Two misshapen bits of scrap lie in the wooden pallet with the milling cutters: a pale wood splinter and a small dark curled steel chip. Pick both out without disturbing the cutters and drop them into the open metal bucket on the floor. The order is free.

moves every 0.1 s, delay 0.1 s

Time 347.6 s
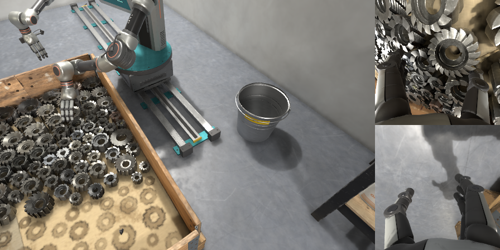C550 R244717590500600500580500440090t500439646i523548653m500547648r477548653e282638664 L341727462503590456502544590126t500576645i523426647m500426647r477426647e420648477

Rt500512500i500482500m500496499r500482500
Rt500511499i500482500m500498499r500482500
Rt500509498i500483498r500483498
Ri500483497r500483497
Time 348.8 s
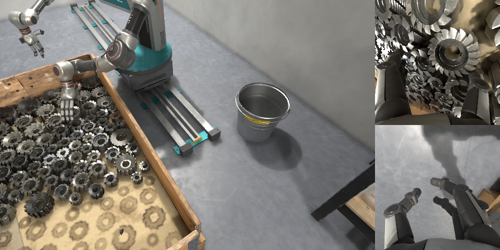C550 R244717590500600500580500440069t500456645i523492640m500543647r477492640e282638664 L341727462503590456502544590126t500576645i523426647m500426647r477426647e420648477

Ri500493494r500493494
Ri500490492r500490492
Ri500492493r500492493
Ri500495494r500495494
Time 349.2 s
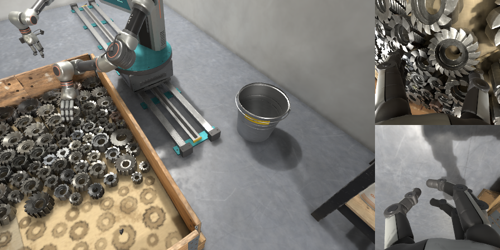C550 R244717590500600500580500440069t500456645i523486634m500543647r477486634e282638664 L341727462503590456502544590126t500576645i523426647m500426647r477426647e420648477

Ri500497495r500497495
Ri500497495r500497495
Ri500498495r500498495
Ri500498495r500498495
Ri500498495r500498495
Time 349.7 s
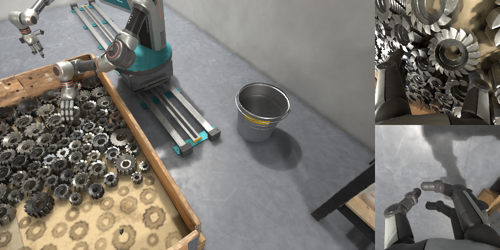C550 R244717590500600500580500440069t500456645i523480624m500543647r477480624e282638664 L341727462503590456502544590126t500576645i523426647m500426647r477426647e420648477

Ri500498495r500498495
Ri500499495r500499495
Ri500502497r500502497
Ri500499495r500499495
Ri500498494r500498494
Ri500498494r500498494
Ri500499494r500499494
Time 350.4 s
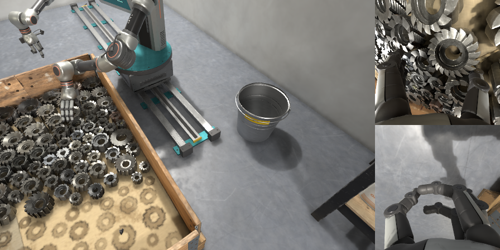C550 R244717590500600500580500440069t500456645i523478614m500543647r477478614e282638664 L341727462503590456502544590126t500576645i523426647m500426647r477426647e420648477

Ri500499495r500499495
Ri500500495r500500495
Ri500500495r500500495
Ri500500495r500500495
Ri500500495r500500495
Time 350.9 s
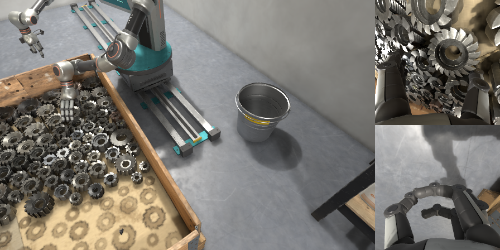C550 R244717590500600500580500440068t500456645i523477607m500543647r477477607e282638664 L341727462503590456502544590126t500576645i523426647m500426647r477426647e420648477

Ri500500495r500500495
Rt500502499i500500495r500500495
Rt500505498i500501495r500501495
Rt500504498i500501496r500501496
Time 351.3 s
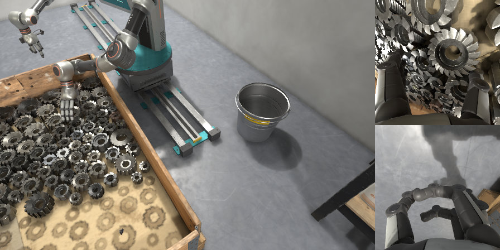C550 R244717590500600500580500440067t500458644i523478601m500543647r477478601e282638664 L341727462503590456502544590126t500576645i523426647m500426647r477426647e420648477

Rt500503498 L500500501500498500500
Rt500503498 L501500503500497500500
Rt500503498 L501500504500497500500
Rt500503498 L500499504500496500500
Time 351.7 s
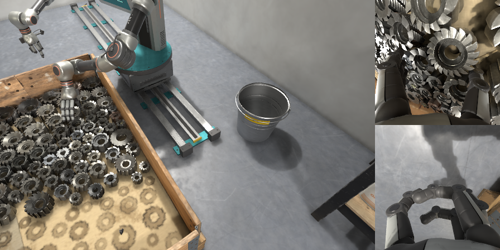C550 R244717590500600500580500440063t500462641i523478598m500543647r477478598e282638664 L342727462504590456500544590126t500576645i523426647m500426647r477426647e420648478

Rt500504498 L501499503500494500500
L501499503500493501500
L501500504500493501500e497500502
L501500504500492500500
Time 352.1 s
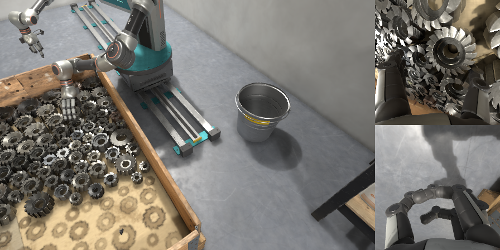C550 R244717590500600500580500440058t500466639i523478598m500543647r477478598e282638664 L342727464508590457490543589126t500576645i523426647m500426647r477426647e419649479

L501500503500492500500
Rt500499500 L502500503500492500500
L501500503500492501500
L500500503500492501500
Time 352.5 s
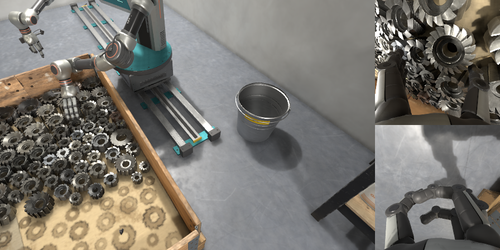C550 R244717590500600500580500440058t500466639i523478598m500543647r477478598e282638664 L343727465512590458480543588126t500576645i523426647m500426647r477426647e417650480

L500500502500492500500
L501500501499492500500
L501500501499492500500
L501501502500493501500
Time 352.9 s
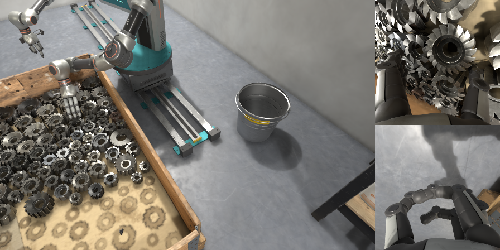C550 R244717590500600500580500440059t500466639i523478598m500543647r477478598e282638664 L343727466517590460468544584126t500576645i523426647m500426647r477426647e415651483

L500501502500493501500
L501501501500492500500
L501501501500492500500
L501501501499492500500e495499502
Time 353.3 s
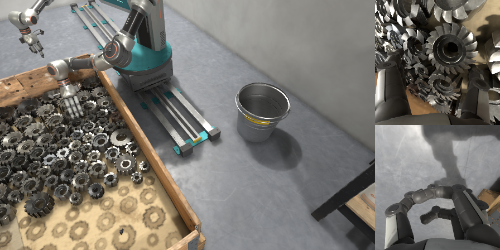C550 R244717590500600500580500440059t500466639i523478598m500543647r477478598e282638664 L344727467521590462459543580126t500576645i523426647m500426647r477426647e414652485

L500501501499492500500
L500501502500492500500
L501502502500492500500
L501502501500492500500
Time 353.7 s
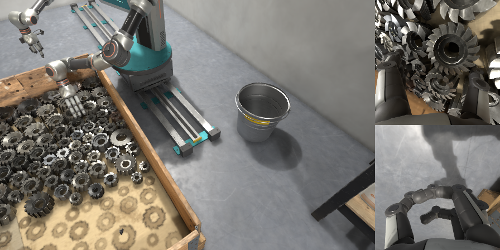C550 R244717590500600500580500440059t500466639i523478598m500543647r477478598e282639664 L344728468525590464449544574126t500576645i523426647m500426647r477426647e412652486

L501502501500493500500
L501502502500494500500
L501502502500493500500
L501501501500494500500
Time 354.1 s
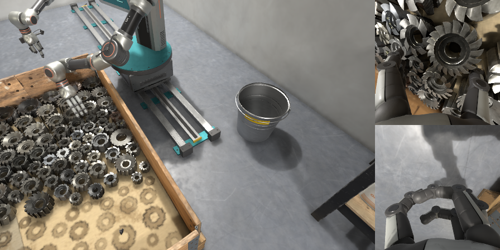C550 R244717590500600500580500440059t500466639i523478598m500543647r477478598e282639664 L345729468529590468440544567126t500576645i523426647m500426647r477426647e410653489

L501501501500496500500
hold
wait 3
L500501500
L500502500
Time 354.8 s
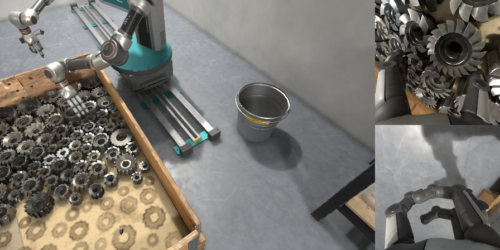C550 R244717590500600500580500440059t500466639i523478598m500543647r477478598e282639664 L345729469531590469438544565126t500576645i523426647m500426647r477426647e409653489

L500502500
hold
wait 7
L500501500
hold
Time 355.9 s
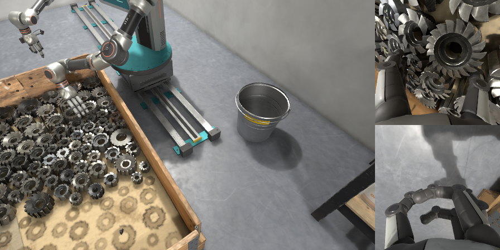C550 R244717590500600500580500440059t500466639i523478598m500543647r477478598e282639664 L345730469531590469438544565126t500576645i523426647m500426647r477426647e409653490

hold
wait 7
L500501500
hold
hold
